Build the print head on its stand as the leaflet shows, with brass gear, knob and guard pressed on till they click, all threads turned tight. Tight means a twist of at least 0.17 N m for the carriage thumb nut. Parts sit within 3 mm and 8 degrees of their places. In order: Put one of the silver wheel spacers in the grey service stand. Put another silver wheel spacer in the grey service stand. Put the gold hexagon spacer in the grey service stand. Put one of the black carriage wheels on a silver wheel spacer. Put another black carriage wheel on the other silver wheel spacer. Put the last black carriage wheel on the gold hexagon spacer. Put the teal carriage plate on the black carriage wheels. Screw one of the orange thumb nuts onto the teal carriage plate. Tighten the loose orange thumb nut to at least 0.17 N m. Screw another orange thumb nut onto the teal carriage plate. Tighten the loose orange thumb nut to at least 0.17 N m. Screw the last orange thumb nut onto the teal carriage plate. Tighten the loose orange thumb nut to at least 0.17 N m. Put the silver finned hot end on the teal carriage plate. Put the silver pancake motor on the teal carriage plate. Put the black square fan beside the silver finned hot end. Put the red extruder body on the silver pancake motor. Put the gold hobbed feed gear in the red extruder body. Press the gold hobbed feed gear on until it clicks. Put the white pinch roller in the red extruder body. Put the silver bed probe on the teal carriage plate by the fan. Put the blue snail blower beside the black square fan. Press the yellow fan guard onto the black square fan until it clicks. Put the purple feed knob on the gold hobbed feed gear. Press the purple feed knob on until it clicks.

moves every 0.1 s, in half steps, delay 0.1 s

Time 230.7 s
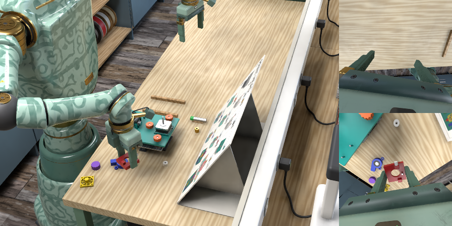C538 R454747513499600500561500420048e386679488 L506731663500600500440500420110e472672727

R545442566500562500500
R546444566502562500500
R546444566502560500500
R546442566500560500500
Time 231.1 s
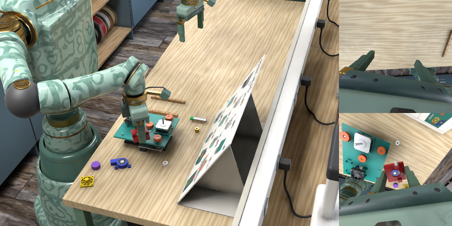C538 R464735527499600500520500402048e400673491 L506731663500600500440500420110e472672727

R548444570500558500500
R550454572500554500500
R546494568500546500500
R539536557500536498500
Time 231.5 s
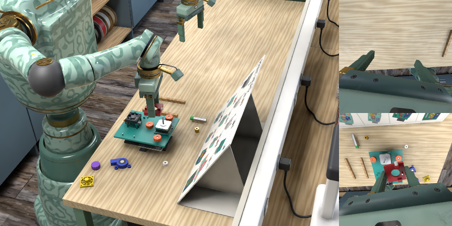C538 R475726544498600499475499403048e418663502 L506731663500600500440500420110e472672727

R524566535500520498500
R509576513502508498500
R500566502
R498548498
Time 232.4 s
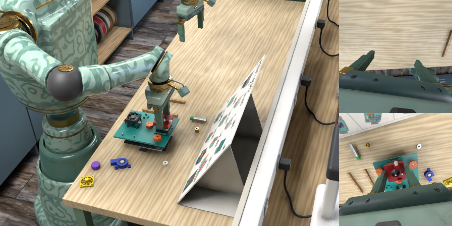C538 R479743548499600500466500406048e423673506 L506731663500600500440500420110e472672727

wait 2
R498500500
R498504500
R500508502
R500508502
R500508500
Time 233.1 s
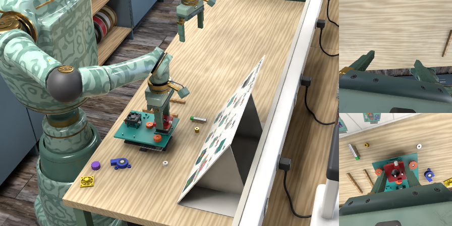C538 R479744548499600500466500406048e423674506 L506731663500600500440500420110e472672727

R498508500
R498508500
R498506500
hold
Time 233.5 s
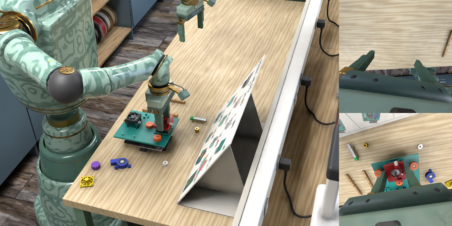C538 R479746548499600500466500406048e423675506 L506731663500600500440500420110e472672727

hold
hold
R500500500500498500510
R500500500500498500506
hold
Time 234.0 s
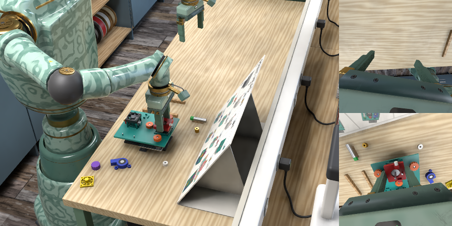C538 R479747548499600500467500406053e423675506 L506731663500600500440500420110e472672727

hold
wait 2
R502470502500498500500
R507444505500490500495
R528450515500470500500
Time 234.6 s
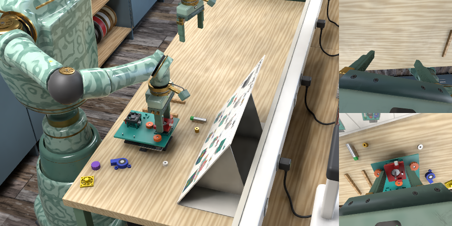C538 R479743548499600500468500405054e423672506 L506731663500600500440500420110e472672727

R548476524500450500495
R555496527500440500500
R551508524500438500494
R548512524498438500500
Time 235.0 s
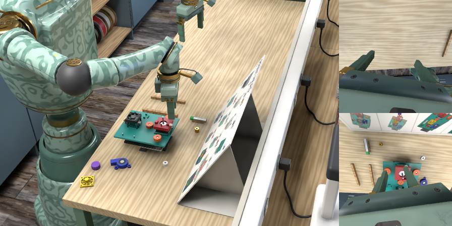C538 R489738553499600500505500400038e431674514 L506731663500600500440500420110e472672727

R546514524498438498494
R548518524500440498500
R546528522500440498500
R540544519500444498500
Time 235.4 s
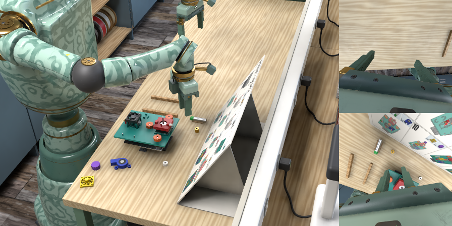C538 R498741557499600499543500410032e436678522 L506731663500600500440500420110e472672727

R532560516500452498500
R519564508500472498500
R508556503498490498497
R500534500
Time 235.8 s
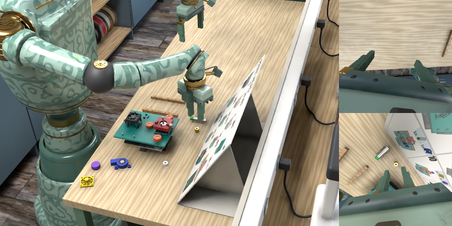C538 R505754561499600500571501429032e440689533 L506731663500600500440500420110e472672727

hold
R500500500500500500500
hold
hold
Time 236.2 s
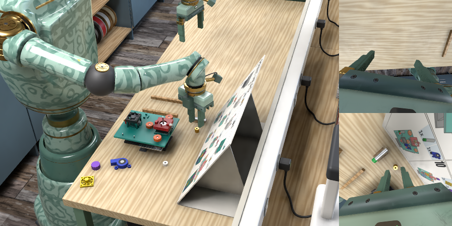C538 R505757561499600499571500430029e440689533 L506731663500600500440500420110e472672727

hold
R498514500
R498528500
R500532500
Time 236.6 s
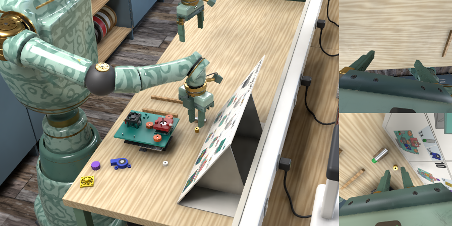C538 R505759561499600499571500430029e440691534 L506731663500600500440500420110e472672727

R500524500
R500512500
hold
hold
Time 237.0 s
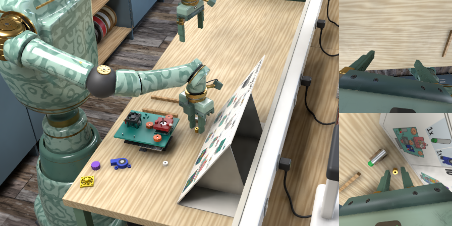C538 R505763561499600499571500430029e440693535 L506731663500600500440500420110e472672727

R498498500500500500480
hold
hold
hold
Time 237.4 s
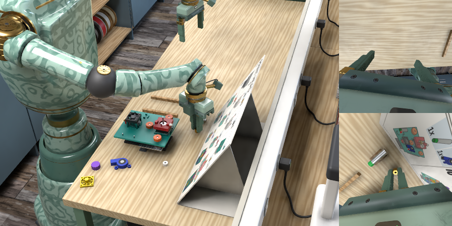C538 R505763561499600499571500430013e440693535 L506731663500600500440500420110e472672727

R500500500500500498496
hold
R498500500500500500500
hold
hold
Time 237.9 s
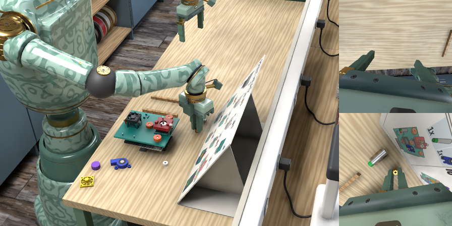C538 R505763561500600499571500430012e440693535 L506731663500600500440500420110e472672727

R498478500
R496454500
R487434494500494500500
R473424487500484500500
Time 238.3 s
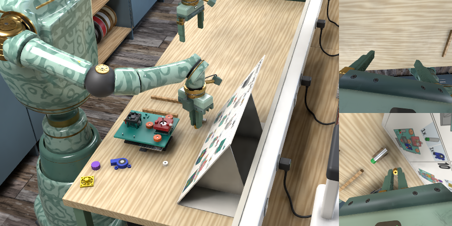C538 R504755560500600499572499431012e439689531 L506731663500600500440500420110e472672727

R452426476500474500500
R437434470500466502500e462460427
R427440467502462502500
R425444467502462502500
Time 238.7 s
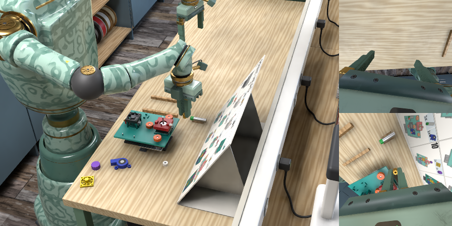C538 R492741555501600499586499449012e431681516 L506731663500600500440500420110e472672727

R431450468500468502500
R441458473500476502500
R460484481500486502500
R477510489500494502500
